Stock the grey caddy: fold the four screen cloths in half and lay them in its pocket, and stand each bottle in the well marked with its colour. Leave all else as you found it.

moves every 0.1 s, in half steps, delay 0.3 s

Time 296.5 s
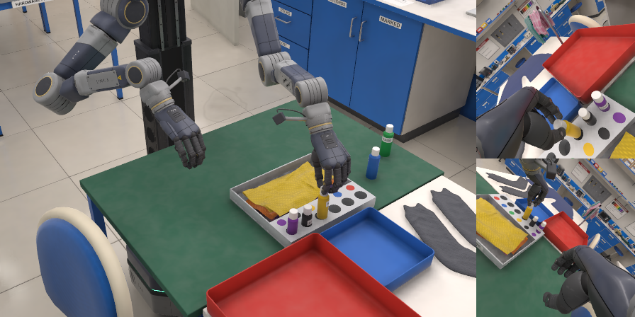C535 R469694529508599493573490433043t515518624i521576626m504575626r487576622l473578609e376674575 L552706514502600492462509592013t515471625i521443625m504442625r487448621l472446610e527675617

L497496508
L497498508502500501500
L499502502503500502500
L501504498503500502500
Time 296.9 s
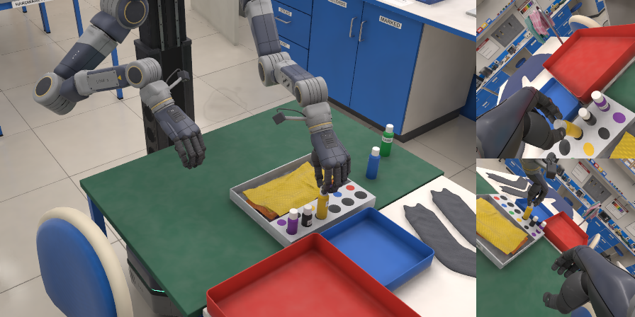C535 R469694529508599493573490433043t515518624i521576626m504575626r487576622l473578609e376674575 L552705514502600492462509592014t515471625i521443625m504442626r487448621l472446610e527676617

L501506498503500502500
L503508500504500501500
L503506500504500501500
L500504500503500502500
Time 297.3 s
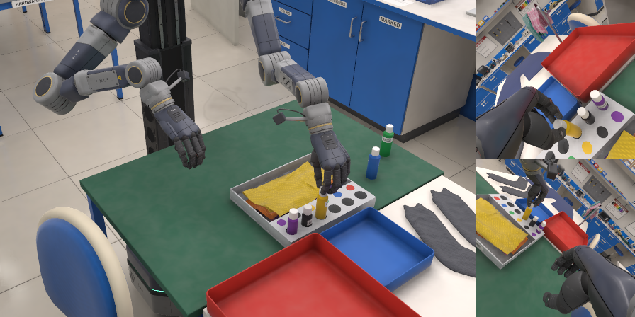C535 R469694529508599493573490433043t515518624i521576626m504575626r487576622l473578609e376674575 L552707514501600494462505592014t515471625i521443625m504442626r487448621l472446610e527674616

hold
L500498503
hold
hold
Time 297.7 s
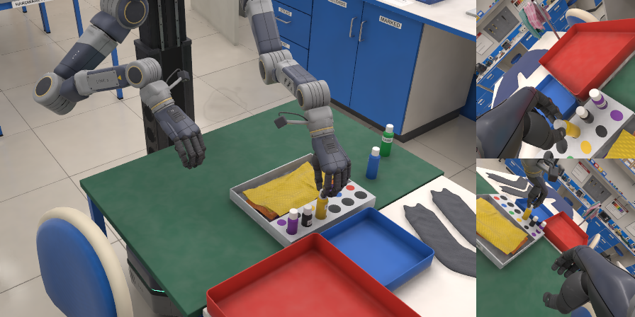C535 R469694529508599493573490433043t515518624i521576626m504575626r487576622l473578609e376674575 L552708513500600497462503592014t515471625i521443625m504442626r487448621l472446610e527672615

hold
hold
L502498504
hold
hold
L500498503
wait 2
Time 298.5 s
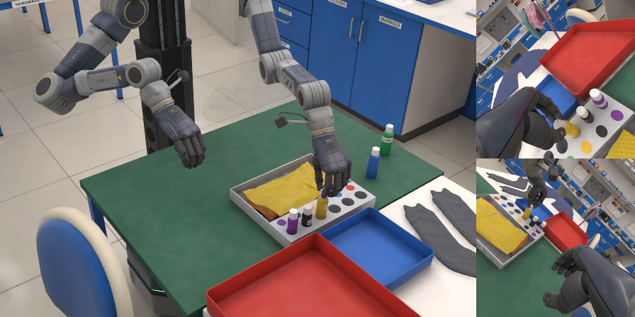C535 R469694529508599493573490433043t515518624i521576626m504575626r487576622l473578609e376674575 L552708513500600497462503592014t515471625i521443625m504442626r487448621l472446610e527672615

L500502500503500500500
L500508500504500501500
L500512500
L500514503
L500512503
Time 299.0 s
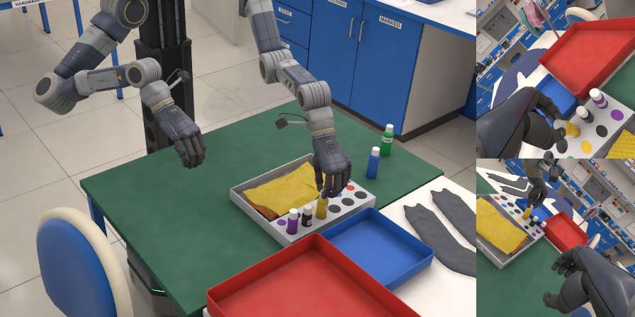C535 R469694529508599493573490433043t515518624i521576626m504575626r487576622l473578609e376674575 L553709513500600499462501592014t515471625i521443625m504442626r487448621l472446610e527671614

L499512504
L499510504
L500508503
L500504503
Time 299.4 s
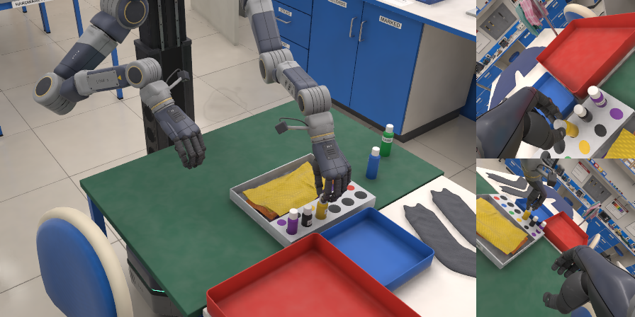C535 R469694529508599493573490433043t515518624i521576626m504575626r487576622l473578609e376674575 L552712513499600499462501592014t515471625i521443625m504442626r487448621l472446610e527671614

L500500503
hold
hold
Lt500496499i500502499m500502499
Lt500499500i500501500m500501500
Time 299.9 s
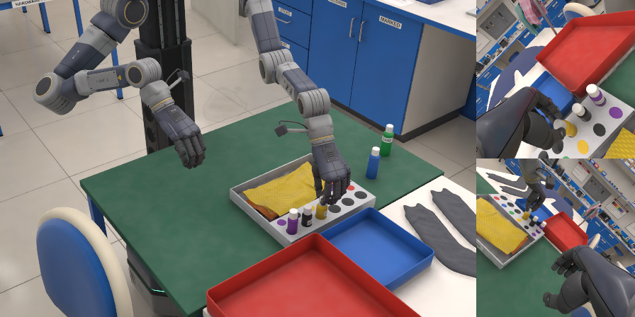C535 R469694529508599493573490433043t515518624i521576626m504575626r487576622l473578609e376674575 L552713513499600499462501592014t515471625i521443625m504442626r487448621l472446610e527671614

Lt500502500i500498500m500498500r500498500l500498500
Lt500503500i500497500m500497500r500497500l500497500
Lt500504500i500496500m500496500r500495500l500495500
L500500503t500506500i500491500m500491500r500492500l499490500
Lt500511499i500485500m500487499r500481500l500483500
Lt500507500m500488500
Lt500503500r500487500l501490500
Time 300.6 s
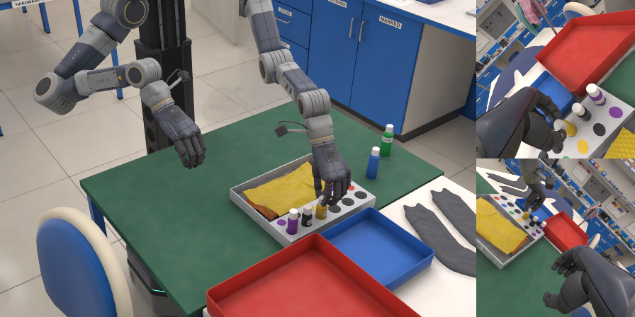C535 R469694529508599493573490433043t515518624i521576626m504575626r487576622l473578609e376674575 L553714513499600499462501592024t515476625i521437625m504437626r487442621l472440610e527671614

Lm500497500l501493499
hold
hold
L500494503
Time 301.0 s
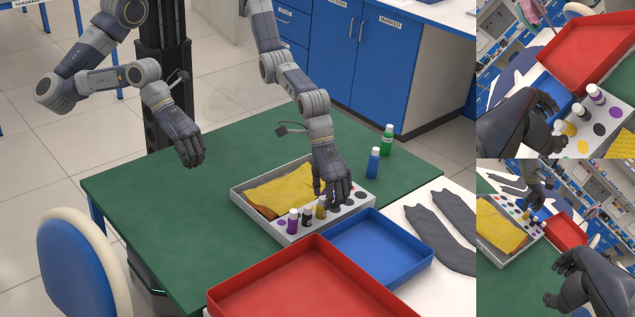C535 R469694529508599493573490433043t515518624i521576626m504575626r487576622l473578609e376674575 L553714513499600499462501592043t515482625i521425625m504425625r487425621l473424610e527672614

L500488503
L500482503
L499476504
L499472504
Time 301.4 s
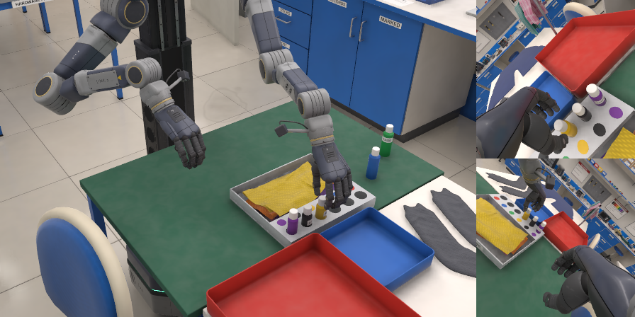C535 R469694529508599493573490433043t515518624i521576626m504575626r487576622l473578609e376674575 L553713513499600499462501592043t515482625i521425625m504425625r487424621l473422609e527671614

L500468503
L502474504
hold
L500496503
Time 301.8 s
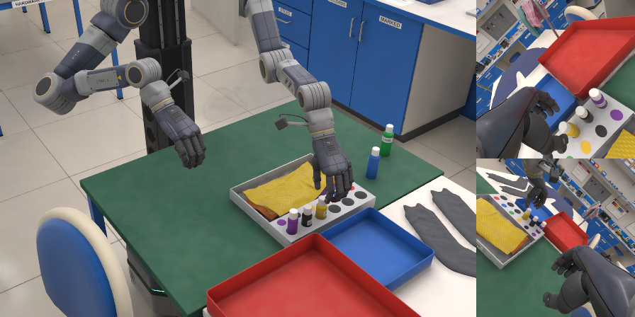C535 R469694529508599493573490433043t515518624i521576626m504575626r487576622l473578609e376674575 L552707513499600499462501592043t515482625i521425625m504425625r487424621l473422609e527670613

hold
hold
L508492516500498500500t500507500i500493500m500493500r500493500l500494500
L519484528
L524486535500498500500l500495500
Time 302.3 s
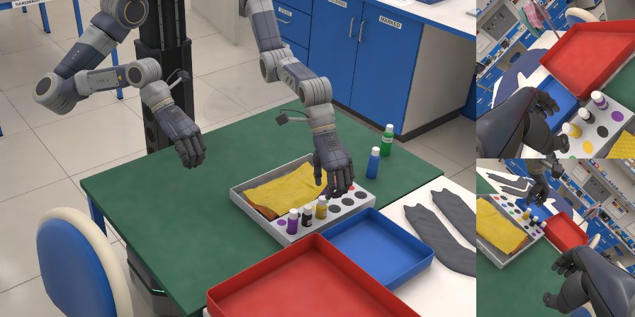C535 R469694529508599493573490433043t515518624i521576626m504575626r487576622l473578609e376674575 L553706513499600499462501592043t515482625i521425625m504425625r487424621l473422609e528670613

L525490537500498500500
L534492549500496500500
L541492559500494500500
L545494564500494500500
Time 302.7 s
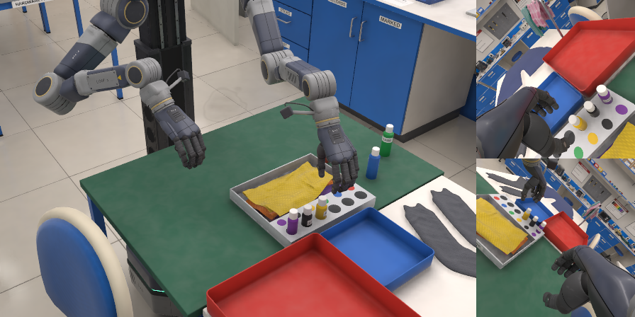C535 R469694529508599493573490433043t515518624i521576626m504575626r487576622l473578609e376674575 L557703519500600499460501592056t515489625i521418625m504418625r487417621l473415609e529674617

L546496567500496500500
L546498567500496500500
L546498567500494500500
L547498568500494500500
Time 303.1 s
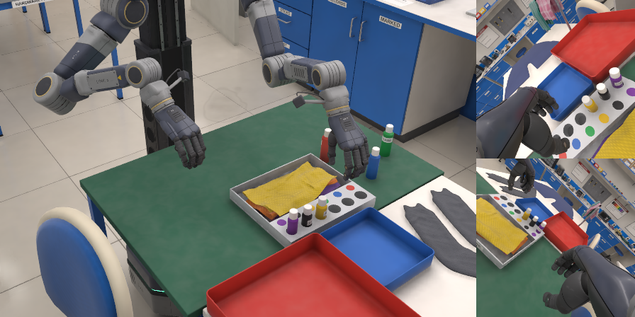C535 R469694529508599493573490433043t515518624i521576626m504575626r487576622l473578609e376674575 L567702533500600498456501590056t515489625i521418625m504418625r487417621l473415609e531680625

L548498567501494498500
L547498565501494498500
L546498567500494500500
L547500568
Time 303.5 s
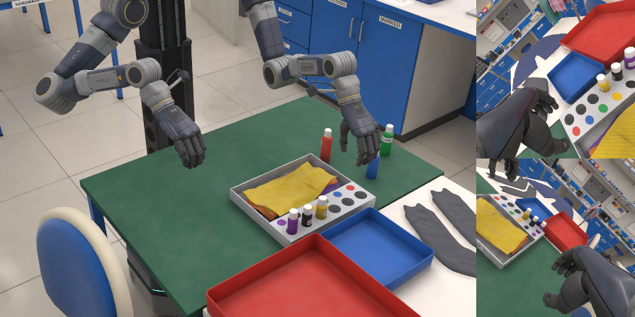C535 R469694529508599493573490433043t515518624i521576626m504575626r487576622l473578609e376674575 L577702547500600498452502588056t515489625i521418625m504418625r487417621l473415609e533685633

L548498567500496500500
L547498565500494500500
L544498566500494500500
L544500566500494500500
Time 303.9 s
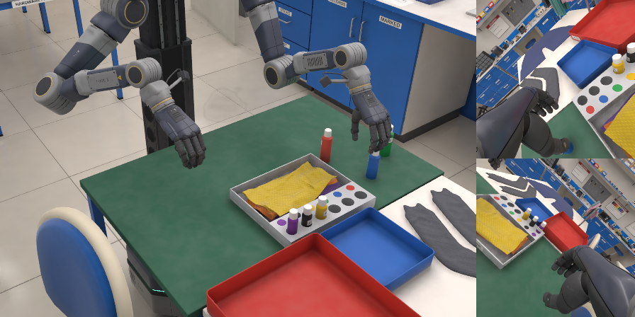C535 R469694529508599493573490433043t515518624i521576626m504575626r487576622l473578609e376674575 L588702561501600498449502586056t515489625i521418625m504418625r487417621l473415609e534688639

L547498565500494500500
L545500564500494500500
L545500564500494500500
L543502563501496498500
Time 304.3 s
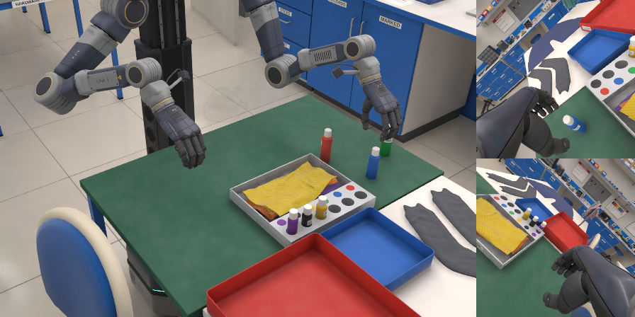C535 R469694529508599493573490433043t515518624i521576626m504575626r487576622l473578609e376674575 L598701576501600498445502584056t515489625i521418625m504418625r487417621l473415609e535690644

L543508563501496498500
L542520562500496500500
L538530557500496500500
L523532536
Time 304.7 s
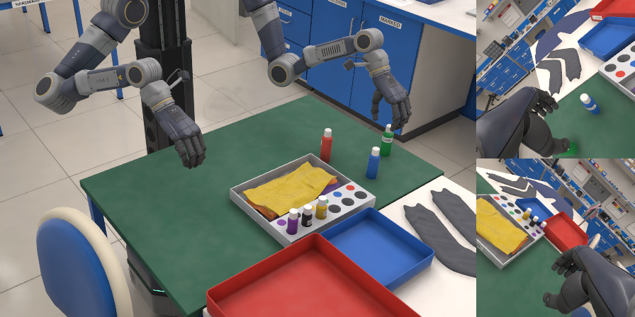C535 R469694529508599493573490433043t515518624i521576626m504575626r487576622l473578609e376674575 L608702589501600498442502582056t515489625i521418625m504418625r487417621l473415609e537690648

L508532513
L499532502
L498532499
L497534500
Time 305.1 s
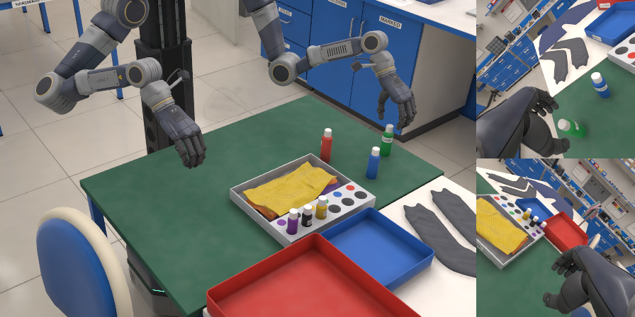C535 R469694530508599493573490433043t515518624i521576626m504575626r487576622l473578609e376674574 L613710597501600498441502581056t515489625i521418625m504418625r487417621l473415609e537691651

L499532502t500498500r500502500l500502500
L499528502t501494499i500503500m500501500
L499524502t500496500m500503500r500503500l500504500
L499516502t500497500i500502500m500501500r500503500
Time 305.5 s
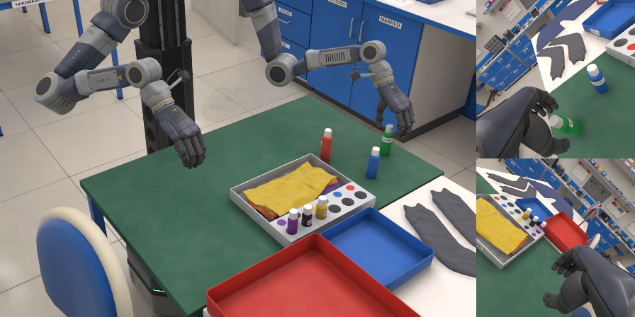C535 R469694529508599493573490433043t515518624i521576626m504575626r487576622l473578609e376674574 L613717597501600498441502581056t515489625i521418625m504418625r487417621l473416609e535693652

L499510502t500491499i500505500m500503500
Lt500498500i500501500m500501500
L499500502t500493499i500505500m500503500
Lt500499500i500504500m500504500r500504500l500505500
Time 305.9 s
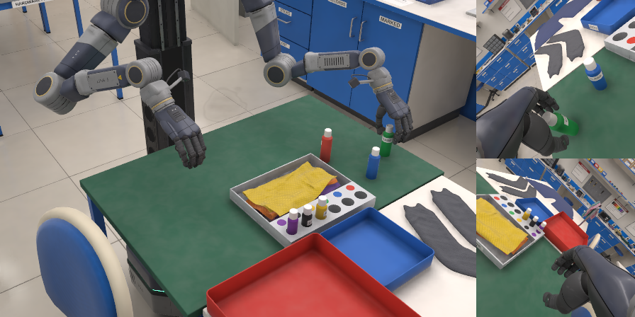C535 R469694529508599493573490433043t515518624i521576626m504575626r487576622l473578609e376674574 L613721597501600498441502581047t515483624i521421625m504420625r487421621l473419609e533693653

Lt500497500i500505500m500505500r500505500l500506500
Lt500498501i500505500m500505500r500505500l500506500
Li500505500m500505500r500505500l500506500
Lt500497500i500505500m500505500r500505500l500505500
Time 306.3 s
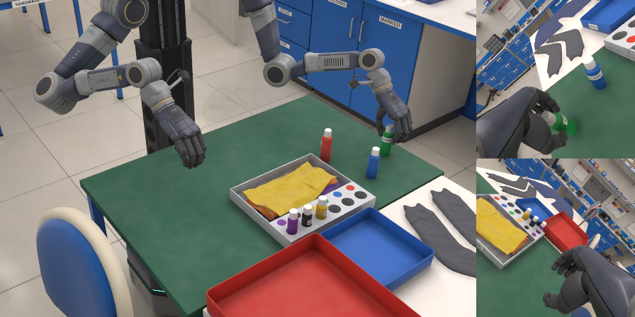C535 R469694530508599493573490433043t515518624i521576626m504575626r487576622l473578609e376674574 L613721597501600498441502581038t515478624i521427625m504424625r487424621l473424609e533693653

Lt500495500i500505500m500505500r500505500l500505500
Li500505500m500505500r500505500l500505500
Lt500501500i499500500m500505500r500504500l500505500
Lm500505500r500504500l500505500
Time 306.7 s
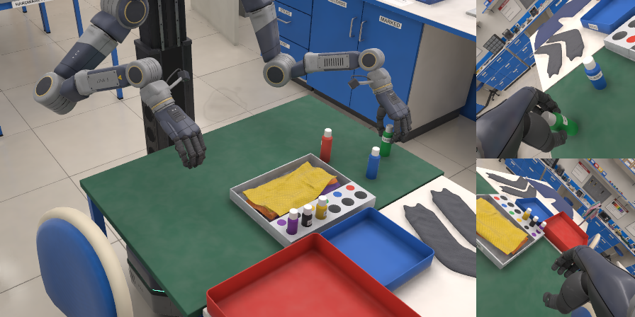C535 R469694529508599493573490433043t515518624i521576626m504575626r487576622l473578609e376674574 L613721597501600498441502581029t515475625i521432626m504431625r487431621l473430609e533693653

Lt500495499i500503499m500500499r500506500l500504500
Lt501487497i500507498m500500499
Lt500486497
Lt501486497i500508498m500503499
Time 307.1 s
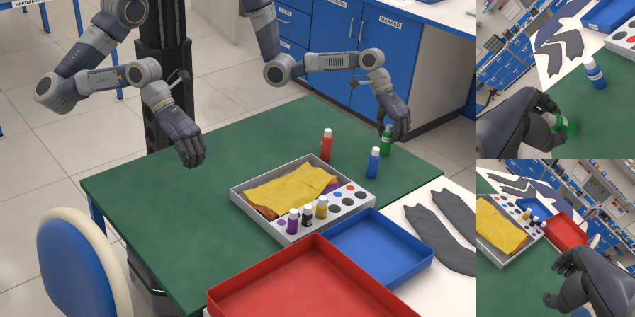C535 R469694529508599493573490433043t515518624i521576626m504575626r487576622l473578609e376674574 L613721597501600498441502581028t515476625i520433625m504435625r487436621l472436609e533693653

Li500509498m500504499
hold
Lt502487497
hold
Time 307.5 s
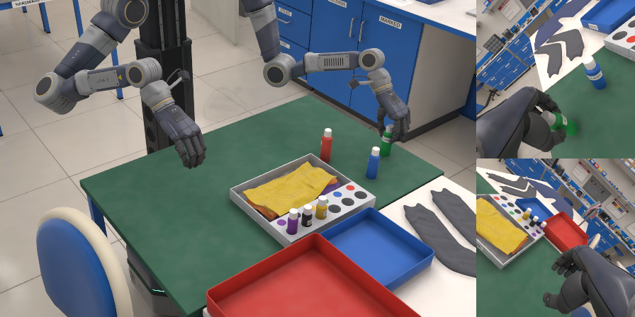C535 R469694530508599493573490433043t515518624i521576626m504575626r487576622l473578609e376674574 L613721597501600498441502581025t515473624i521433625m504433625r487439621l472437609e533693653

Lt502486497i499510498
hold
L499500502t502485496
L497500500
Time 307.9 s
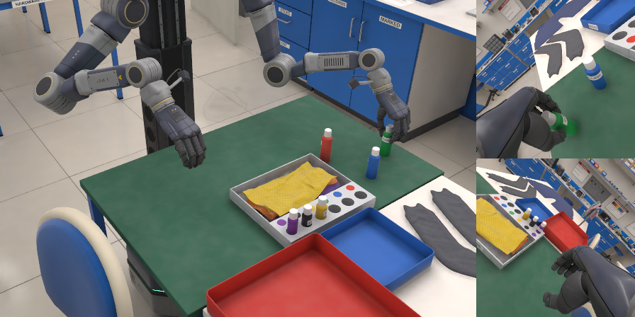C535 R469694530508599493573490433043t515518624i521576626m504575626r487576622l473578609e376674574 L613721597501600498441502581025t515473625i521433626m504433625r487439621l472437609e533693653

Lm500504499
Li500511497
Lt502485496
hold
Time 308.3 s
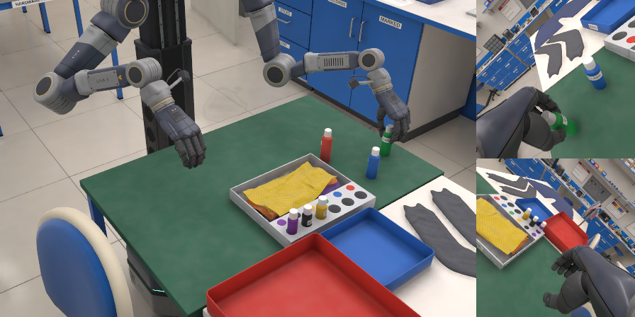C535 R469694530508599493573490433043t515518624i521576626m504575626r487576622l473578609e376674574 L613721597502600498441502581025t515473624i521433626m504433625r487439621l472437609e533693653

L499492502t502484495m501505498
L499476502t502483495i499512496
L497456498
L491438496497500500500
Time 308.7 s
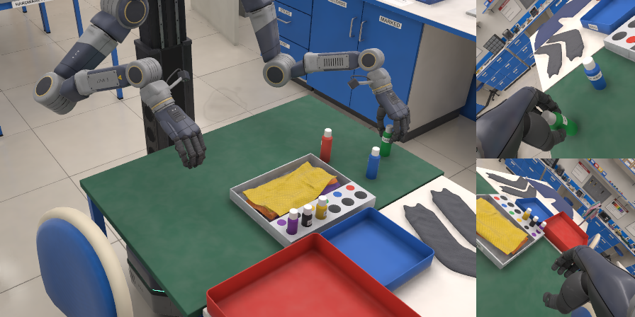C535 R469694529508599493573490433043t515518624i521576626m504575626r487576622l473578609e376674574 L613721597501600498441502581025t515473624i522433626m504433625r487439621l472437609e533693653

L477436491498500503500
L463448483498500503500
L450466477499504502500
L439480471500506500500
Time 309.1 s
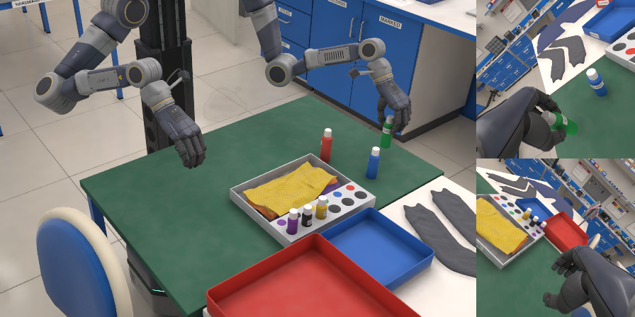C535 R469694530508599493573490433043t515518624i521576626m504575626r487576622l473578609e376674574 L611710596501600497441503580024t515473624i521433625m504434625r487439621l472437609e535692651

L436488466500508500500
L434494465499508502500
L436496462499508502500
L441498458500506500500
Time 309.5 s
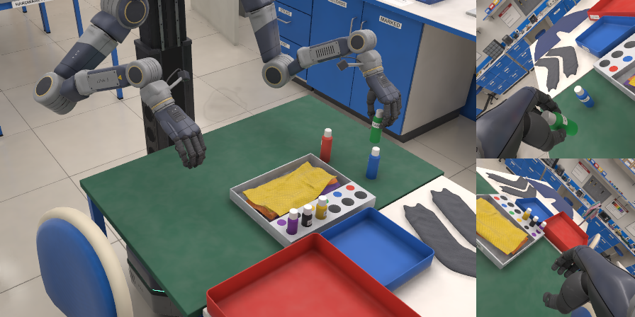C535 R469694529508599493573490433043t515518624i521576626m504575626r487576622l473578609e376674574 L598704589500600497444503583024t515473624i521433625m504434625r487439621l472437609e531694650

L448498453500506500500
L451500448
L455500443500504500500
L460498439500506500500
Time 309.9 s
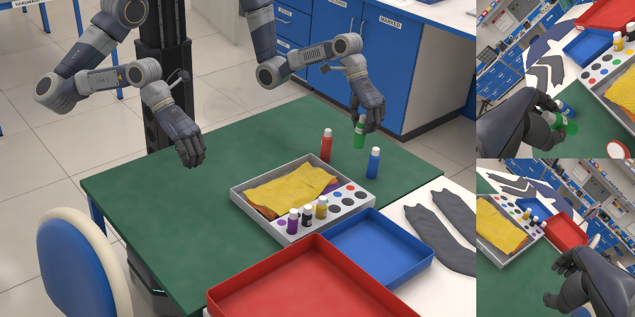C535 R469694529508599493573490433043t515518624i521576626m504575626r487576622l473578609e376674574 L585704579500600497448503586024t515473624i521433625m504434625r487439621l472437609e527695650

L463498439500506500500
L464498440499504502500
L469498441497504500500
L473498439498504499500
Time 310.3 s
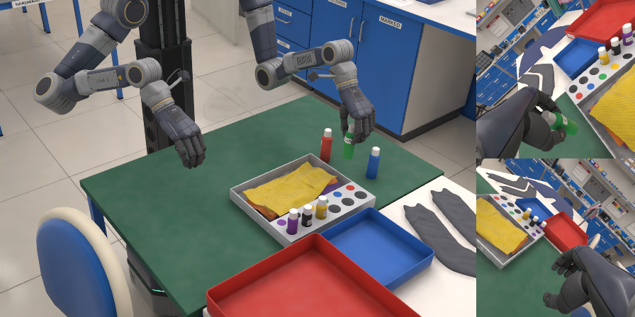C535 R469694529508599493573490433043t515518624i521576626m504575626r487576622l473578609e376674574 L576704566499600497451502587024t515473624i521433625m504434625r487439621l472437609e527693645

L475500435500504500500
L478500430500504500500
L482500428498504499500
L484502430498504499500
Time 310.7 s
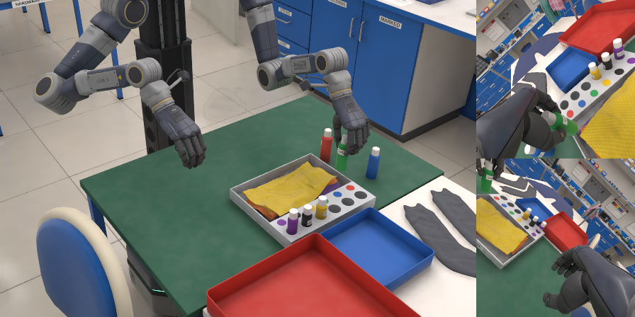C535 R469694529508599493573490433043t515518624i521576626m504575626r487576622l473578609e376674575 L570704551499600497454502589024t515473624i521433625m504434625r487439621l472437609e529690638

L484504432500504500500
L485504435499504502500
L485506442497504500500
L486512451
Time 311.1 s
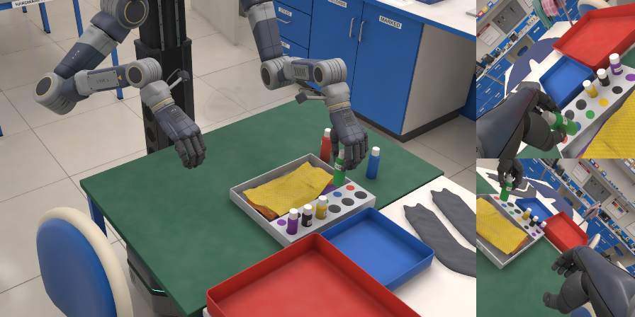C535 R469694529508599493573490433043t515518624i521576626m504575626r487576622l473578609e376674575 L566705535499600497457502590024t515473624i521433625m504434625r487439621l472437609e531683628

L488518462
L493518475
L495512489
L498502499
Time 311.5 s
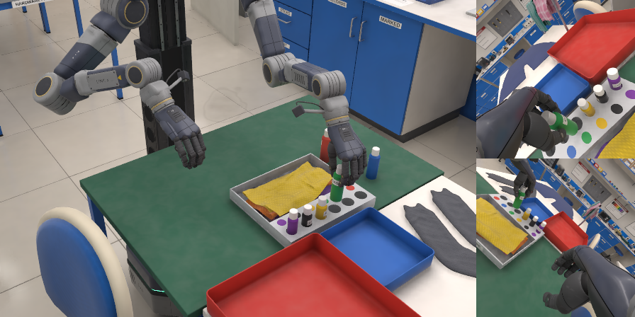C535 R469694529508599493573490433043t515518624i521576626m504575626r487576622l473578609e376674575 L563708523499600497459502591024t515473624i521433625m504434625r487439621l472437609e531677621

hold
L500498503
hold
L503500502501500498500
Lt503483496
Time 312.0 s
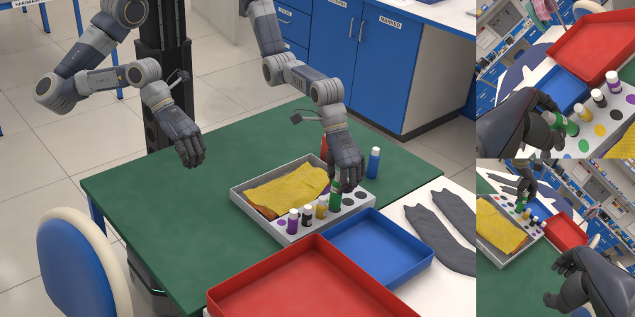C535 R469694529508599493573490433043t515518624i521576626m504575626r487576622l473578609e376674575 L562710521499600496459503591024t515473624i521433625m504434625r487439621l472437609e530677620

L503502502501500498500
L500504503
L500506503
L499508504
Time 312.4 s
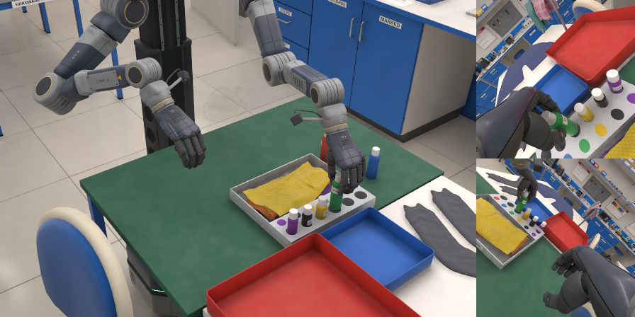C535 R469694529508599493573490433043t515518624i521576626m504575626r487576622l473578609e376674575 L563711521500600497459502591024t516473625i521433625m504434625r487439621l472437609e531676620

L499508504
L500506503
L500506503
L500504503
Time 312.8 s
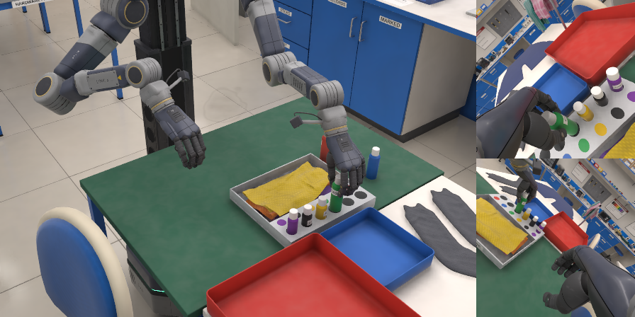C535 R469694529508599493573490433043t515518624i521576626m504575626r487576622l473578609e376674575 L563713521500600498459502591024t516473625i521433625m504434625r487439621l472437609e530677620

L500504503
hold
hold
hold
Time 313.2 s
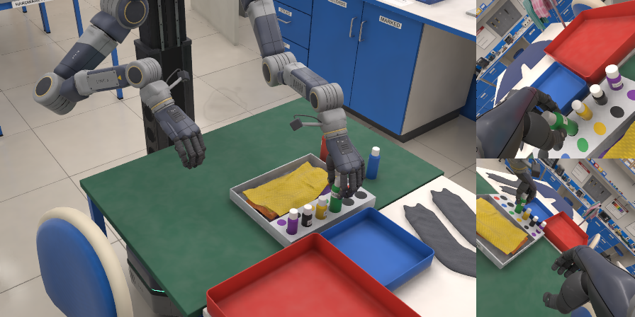C535 R469694529508599493573490433043t515518624i521576626m504575626r487576622l473578609e376674575 L563714521500600498459502591024t516473625i521433625m504434625r487439621l472437609e530677620

hold
hold
L500496503
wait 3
L500504503
L499510504
L499514504t501483495i499513497m500504499
L500514503
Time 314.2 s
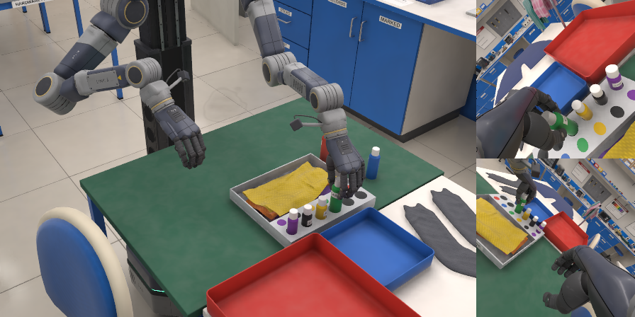C535 R469694529508599493573490433043t515518624i521576626m504575626r487576622l473578609e376674575 L563714521500600498459502591024t516473625i521433625m504434625r487439621l472437609e530677620

L500512503
L500510503
L500508503
L500506503
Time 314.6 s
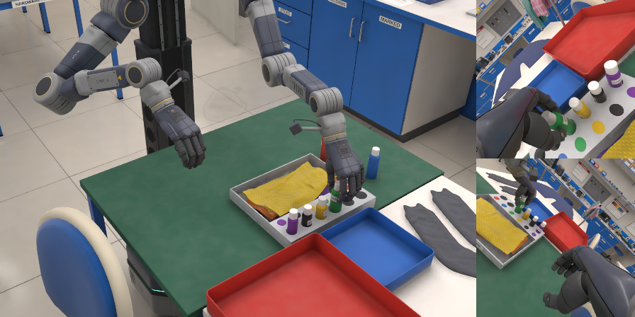C535 R469694529508599493573490433043t515518624i521576626m504575626r487576622l473578609e376674575 L563718521500600498459502591024t516473625i521433626m504434625r487439621l472437609e530677621

L500504503
L500502503
hold
hold
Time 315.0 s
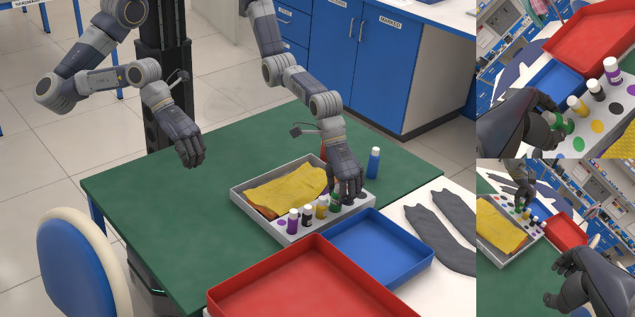C535 R469694529508599493573490433043t515518624i521576626m504575626r487576622l473578609e376674575 L563720521500600498459502591024t516473625i521433626m504434625r487439621l472437609e530678621

Lt501488497i499510497m500503499
Lt500496499i500503499m500501500
Lt500501500i500499500m500499500r500499500l500499500
Lt500502500i500498500m500498500r500497500l500497500
Lt500503500i500497500m500496500r500496500l500496500
